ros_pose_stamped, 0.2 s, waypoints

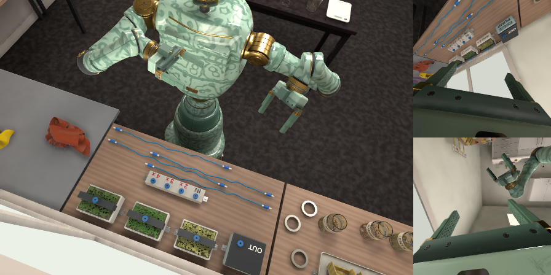R 360 75 595, 15 99 -7, -97 13 -18, 110. L 331 370 471, 65 -21 -73, 62 70 35, 110. Base. Camera 840 264 1226, -42 -9 -90, -36 93 7
right_pose: {position: {x: 0.3596, y: 0.0751, z: 0.5949}, orientation: {x: -0.526, y: 0.509, z: 0.396, w: 0.554}}
right_gripper: {position: 0.1100}
left_pose: {position: {x: 0.3309, y: 0.3698, z: 0.4714}, orientation: {x: 0.386, y: 0.847, z: 0.044, w: 0.363}}
left_gripper: {position: 0.1100}
base: {forward: 0.0000, left: 0.0000, turn_left: 0.000}

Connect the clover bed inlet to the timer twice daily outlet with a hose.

right_pose: {position: {x: 0.3577, y: 0.0734, z: 0.5959}, orientation: {x: -0.526, y: 0.508, z: 0.395, w: 0.556}}
left_pose: {position: {x: 0.3297, y: 0.3691, z: 0.4732}, orientation: {x: 0.386, y: 0.847, z: 0.045, w: 0.364}}
base: {forward: 0.0481, left: 0.0534, turn_left: 0.011}
